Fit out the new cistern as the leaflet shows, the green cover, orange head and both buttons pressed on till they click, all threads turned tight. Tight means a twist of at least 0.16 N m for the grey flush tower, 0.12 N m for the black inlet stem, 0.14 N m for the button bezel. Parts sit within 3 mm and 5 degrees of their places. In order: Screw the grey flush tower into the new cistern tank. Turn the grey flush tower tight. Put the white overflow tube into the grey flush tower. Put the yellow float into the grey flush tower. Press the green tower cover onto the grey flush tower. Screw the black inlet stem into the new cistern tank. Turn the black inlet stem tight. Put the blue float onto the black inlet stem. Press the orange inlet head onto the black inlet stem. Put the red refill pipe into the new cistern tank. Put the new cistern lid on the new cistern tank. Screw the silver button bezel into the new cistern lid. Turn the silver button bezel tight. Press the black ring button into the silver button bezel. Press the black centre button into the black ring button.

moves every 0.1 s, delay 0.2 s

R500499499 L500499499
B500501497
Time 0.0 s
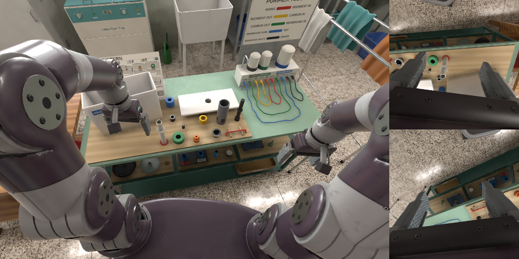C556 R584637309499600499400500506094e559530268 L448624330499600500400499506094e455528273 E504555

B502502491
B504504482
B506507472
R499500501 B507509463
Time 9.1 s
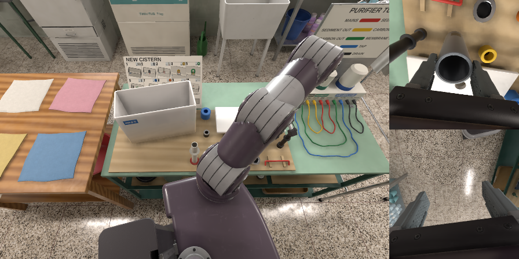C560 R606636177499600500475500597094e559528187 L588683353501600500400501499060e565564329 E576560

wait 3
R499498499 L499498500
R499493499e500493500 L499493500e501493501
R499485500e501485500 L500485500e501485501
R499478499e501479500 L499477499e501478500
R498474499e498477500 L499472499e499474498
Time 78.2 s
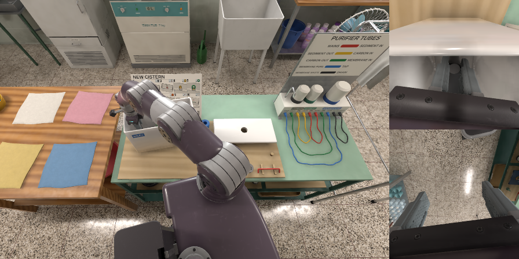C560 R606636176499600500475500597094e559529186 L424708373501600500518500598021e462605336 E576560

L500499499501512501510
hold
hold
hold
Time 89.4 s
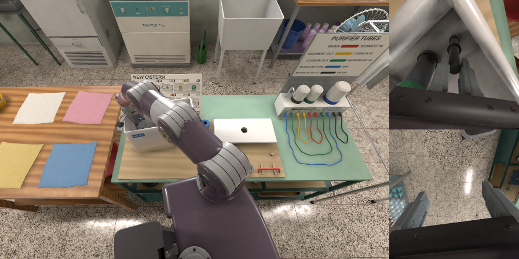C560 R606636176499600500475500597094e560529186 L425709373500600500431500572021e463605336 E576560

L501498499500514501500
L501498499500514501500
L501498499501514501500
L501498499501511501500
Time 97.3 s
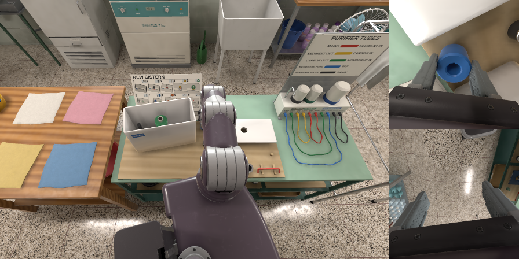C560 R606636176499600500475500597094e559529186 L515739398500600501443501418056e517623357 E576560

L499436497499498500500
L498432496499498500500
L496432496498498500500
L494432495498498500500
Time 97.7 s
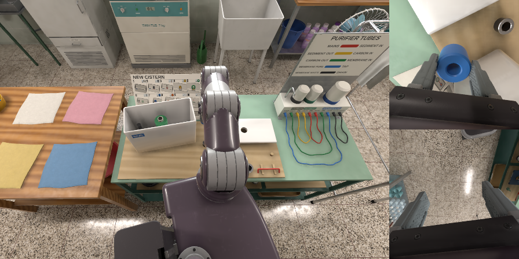C560 R606636176499600500475500597094e559529186 L515720397500600502444502417056e517604358 E576560

L488432494498497500500
L481435492498497500500
L470442490499497500500
L459451487499496500500
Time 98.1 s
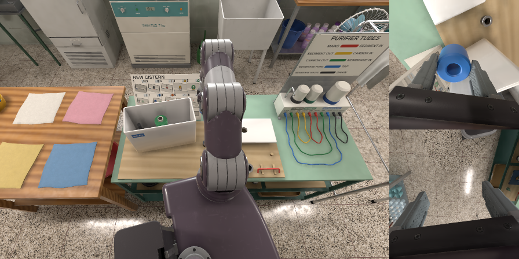C560 R606636176499600500475500597094e559529186 L511689396500600501448501415056e513574351 E576560

L448464485499495500500
L440477484499495500500
L435487483499495500500
L434494483499495500500
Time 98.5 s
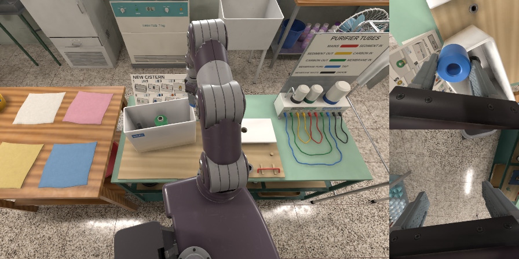C560 R606636177499600500475500597094e559529187 L493671390501600501453501412056e502562343 E576560

L434498483499494501500
L433501483500494501500
L434504483500495501500
L434507483500495501500
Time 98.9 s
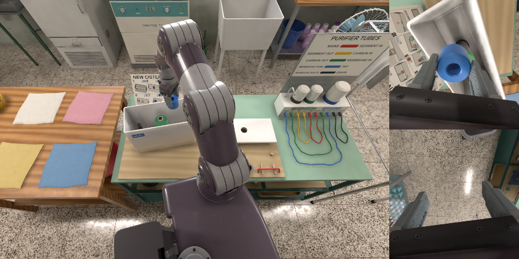C560 R606636176499600500475500597094e559529186 L466669383501600500460500408056e487564338 E576560

L434509485500495501500
L436512486500495501500
L442517488500496501500
L452520491500497501500
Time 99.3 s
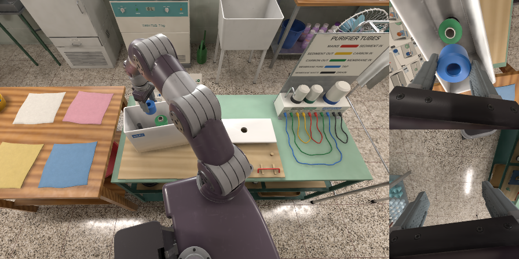C560 R606636177499600500475500597094e559529187 L439672377502600500467500406056e471574335 E576560

L470521495
L486519497
L496511499
L500503499501499501500
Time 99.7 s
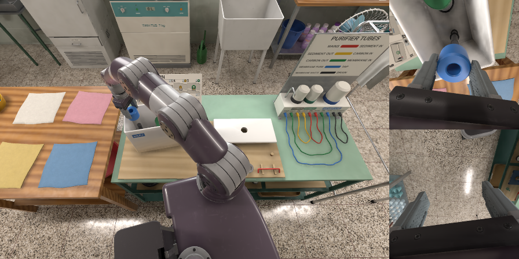C560 R606636176499600500475500597094e560529186 L422681373502600499470500404056e464587334 E576560

hold
L501499499500500500500
hold
hold
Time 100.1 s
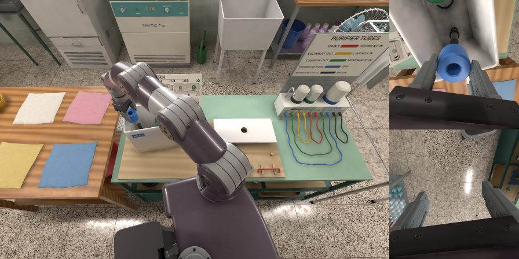C560 R606636176499600500475500597094e559529187 L421683373501600500471500404056e463587334 E576560

L501499499
hold
L502498498
hold
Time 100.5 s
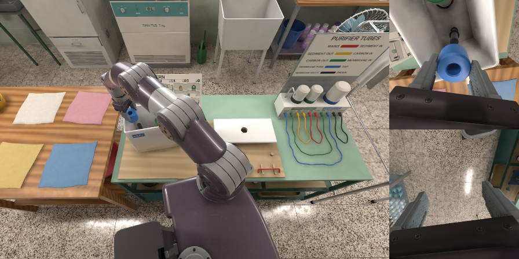C560 R606636176499600500475500597094e559529186 L421683373501600500471500404056e463588334 E576560

L502498499
hold
hold
hold
L504506499
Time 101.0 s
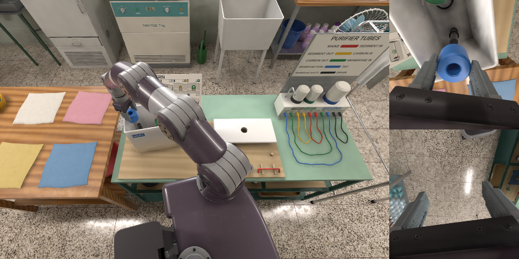C560 R606636177499600500475500597094e559529187 L421683373501600500471500404056e463587334 E576560

L507513498
L510520498
L510523498
L508521498
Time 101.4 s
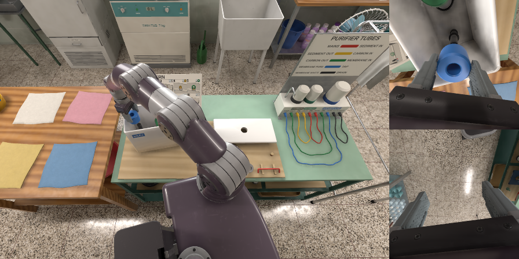C560 R606636177499600500475500597094e559529187 L423688373501600500471500404056e463590335 E576560

L504516499
L502515499
L501517499501500501500
L501524499
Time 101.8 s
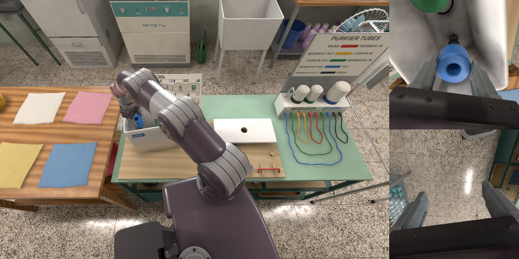C560 R606636176499600500475500597094e559529186 L425697373501600500471500404056e463595336 E576560

L501530500
L501533500
L501531500
L501524499
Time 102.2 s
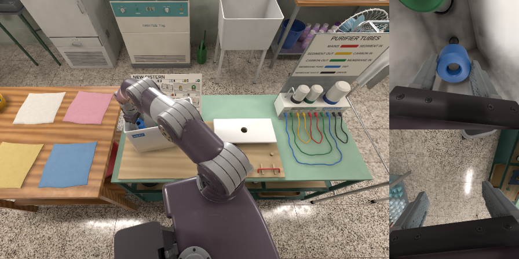C560 R606636177499600500475500597094e559529187 L425709373501600500471500404056e463606336 E576560

L500514499
L500505499
L501501499
hold
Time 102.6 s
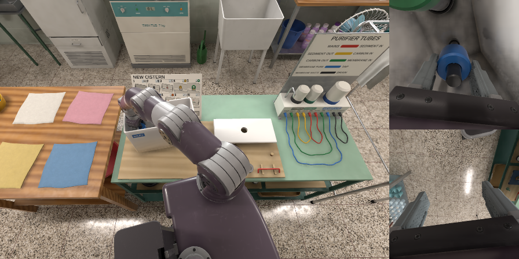C560 R606636176499600500475500597094e559529186 L425716373501600500471500404056e463614336 E576560

hold
L501500499500500500511
hold
hold
hold
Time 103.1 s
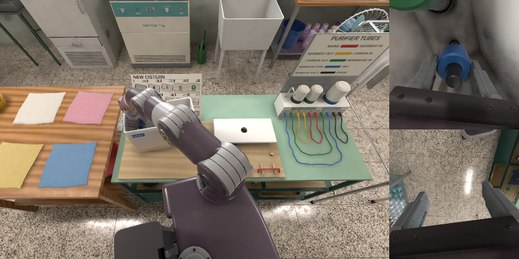C560 R606636177499600500475500597094e559529187 L425717373501600500471500404067e463614336 E576560

L502493499
L501483499
L505470501500502500500
L514458502499506500500
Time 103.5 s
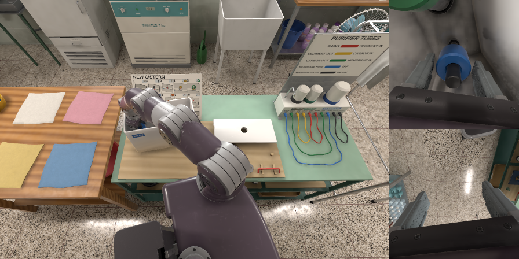C560 R606636176499600500475500597094e559529186 L425715373501600500471500404067e463611336 E576560

L526452502499512500497
L538452501500517500500
L548456497499519500495
L554462490499518499500
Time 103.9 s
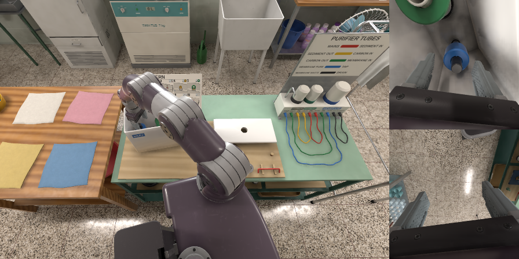C560 R606636176499600500475500597094e560529186 L432698374500600500459500409064e468589338 E576560

Re500501500 L557470483499515499496e529452497
L559479476499512499500
L559489472499510499496
L559498469499508499500
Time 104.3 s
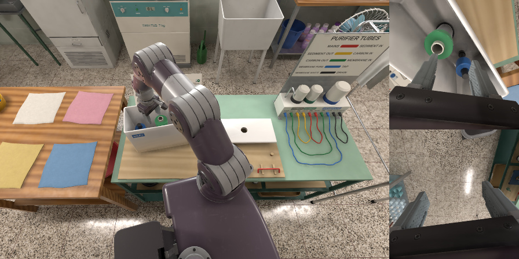C560 R606636176499600500475500597094e559529187 L454684370499600500439500421057e481568336 E576560

L559505468499505499497
L558512467499503499500
L556518468499503499500
L555522470
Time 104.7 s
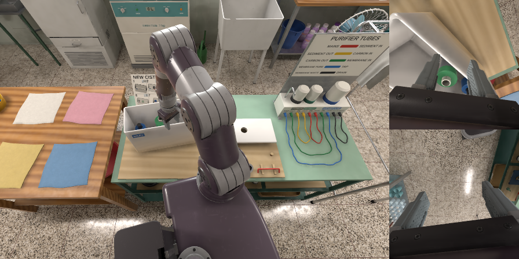C560 R606636177499600500475500597094e559530187 L479684358499600500431499427050e493562336 E576560

Re500501500 L554525472e531517519
L552529472500500500500e535524522
L551532473
L550533475500499500500
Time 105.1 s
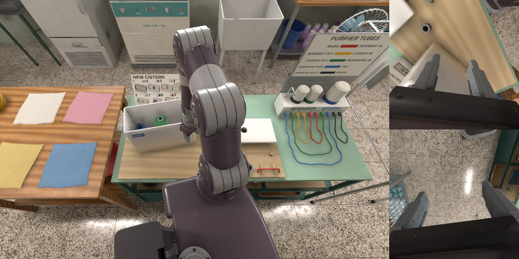C560 R606636177499600500475500597094e559530187 L499693348500600499430500429050e502566341 E576560

L549534475
L548537475501498499500
L547539476
L546541476
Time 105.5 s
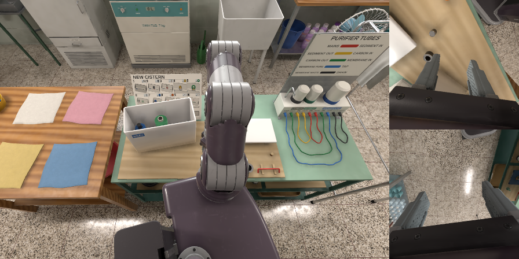C560 R606636177499600500475500597094e558530187 L520707337498600499430498428050e522580347 E576560

L541541479500499498500
L534541483500498498500
L524537488
L513528493
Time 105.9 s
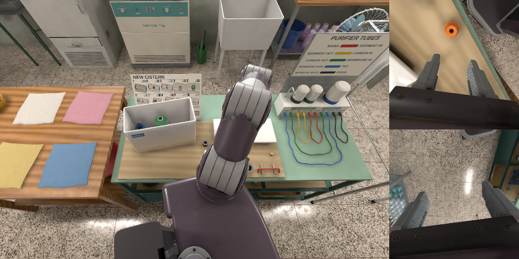C560 R606636177499600500475500597094e558530187 L539724328499600499432499427050e547599344 E576560

L505518497
L501508499
hold
hold
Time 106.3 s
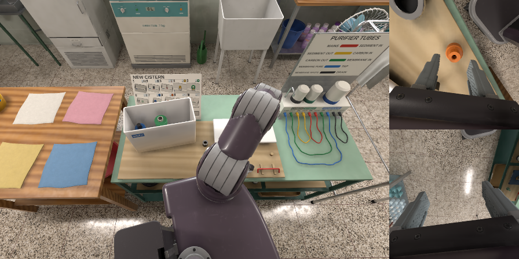C560 R606636177499600500475500597094e558530187 L546737325500600499433499426050e555612340 E576560

hold
hold
hold
L498500500
hold
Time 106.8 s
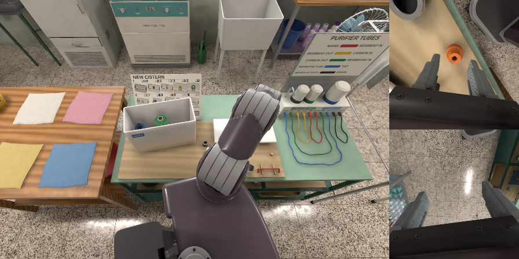C560 R606636177499600500475500597094e558530187 L546737325500600499433500426050e555612340 E576560

hold
hold
L499505499501500500490
L499511499501499501487
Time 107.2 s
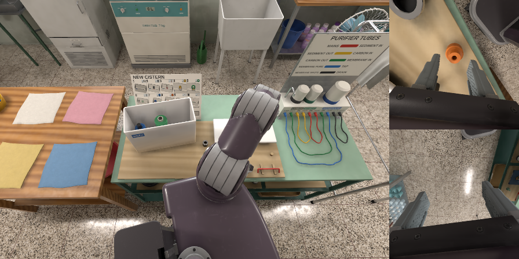C560 R606636177499600500475500597094e558530187 L546737325500600499433500426050e555612340 E576560

L499514499
L500515499
L500514499
L499511500
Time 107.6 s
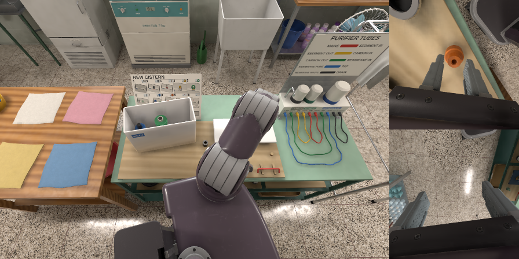C560 R606636177499600500475500597094e558530187 L546743325499600500434499425037e555618339 E576560

L499506500
hold
hold
L499499499501500500463
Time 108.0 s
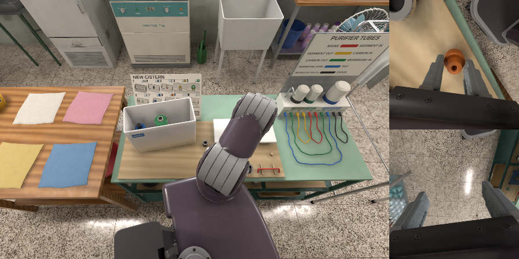C560 R606636177499600500475500597094e558530187 L546746325499600500433499425037e555621339 E576560

hold
hold
L500500499
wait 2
L499489500
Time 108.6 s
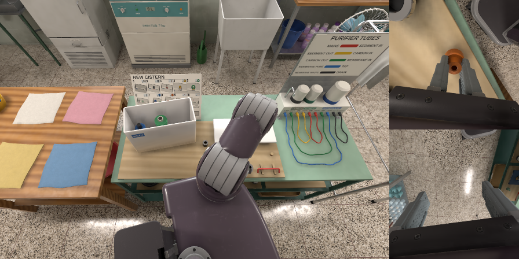C560 R606636177499600500475500597094e558530187 L546746325499600501433500425023e555621338 E576560

L497478501
L489467503
L479460506499500500500
L470458510
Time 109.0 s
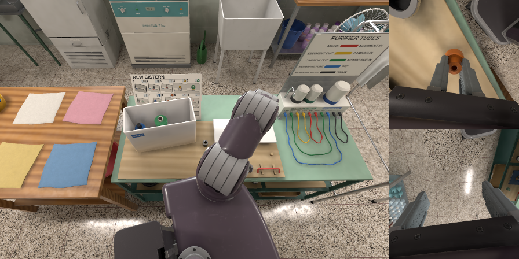C560 R606636177499600500475500597094e558530187 L544738326499600501433500425023e553613340 E576560

L464462511499501500500
L460464512
L459466513500500500500
L459467514
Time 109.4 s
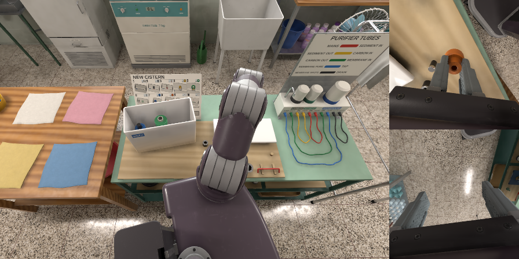C560 R606636177499600500475500597094e558530187 L530722330501600500433500426023e534597348 E576560

L458468514
L458468514
L458469514
L457471514500501501500
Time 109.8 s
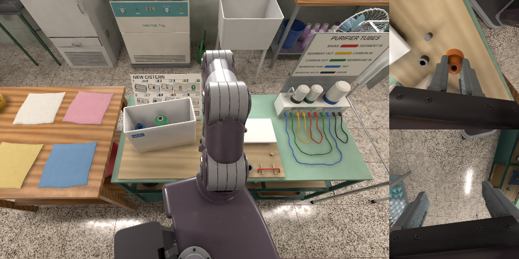C560 R606636177499600500475500597094e559530187 L513708336501600500433501426023e511582347 E576560

L457472515
L456472516
Re500501500 L458473515e472475489
Re500501500 L468479512e478481497
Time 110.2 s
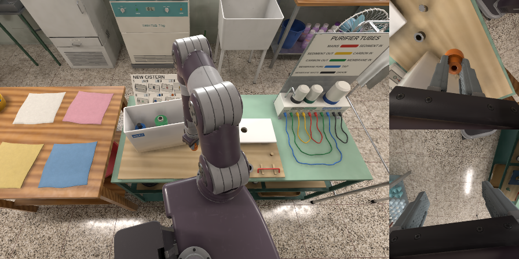C560 R606636177499600500475500597094e559530187 L495696342501600501432501427023e495569339 E576560

L478487509
L483490508
L484490507
L485490505
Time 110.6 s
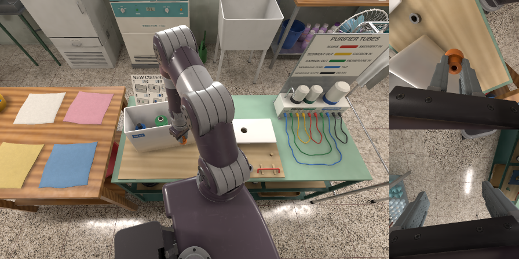C560 R606637176499600500475500597094e559530187 L484691346500600500432500427023e489564338 E576560

L483490505
L472485511500501500500
L460481517
L450480521
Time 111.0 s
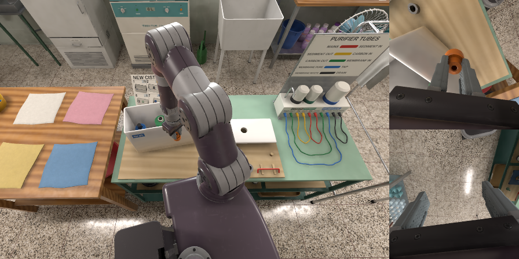C560 R606637177499600500475500597094e558530187 L477687348500600500432500427023e486562336 E576560

L445483524
L443488527501501501500
L442493529
L442500531
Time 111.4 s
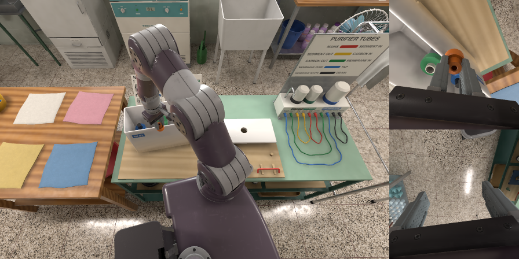C560 R606637177499600500475500597094e559530187 L452679359501600500431500427023e476562331 E576560

L445507530500501501500
L452514527
L463519521
L478521512501500502500
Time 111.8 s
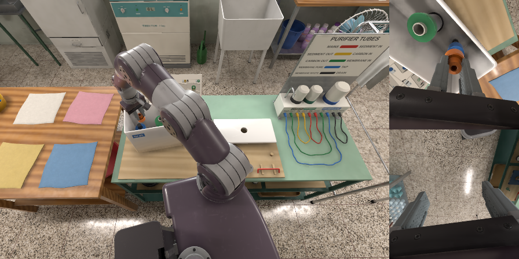C560 R606637176499600500475499597094e559530187 L429681371501600499430500428023e466578334 E576560

L491519505
L499511501
hold
hold
